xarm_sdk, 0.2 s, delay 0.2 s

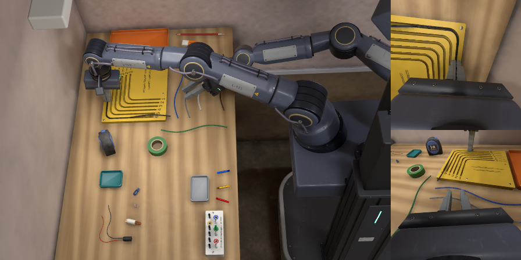R 205 566 882, -26 85 -46, 96 30 0, 20. L 201 837 875, -5 7 -100, 0 100 7, 1. Camera -838 413 2368, 52 7 -85, 1 -100 -8
right.set_servo_cartesian([204.9, 566.2, 882.0, 179.8, -62.8, 107.3])
right.set_gripper_position(152)
left.set_servo_cartesian([200.6, 836.7, 875.2, 176.1, -2.9, -179.7])
left.set_gripper_position(9)

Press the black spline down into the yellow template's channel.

right.set_servo_cartesian([272.6, 525.9, 895.6, 180.1, -62.1, 107.8])
left.set_servo_cartesian([220.0, 836.3, 875.4, 175.1, -2.4, -179.7])
left.set_gripper_position(0)
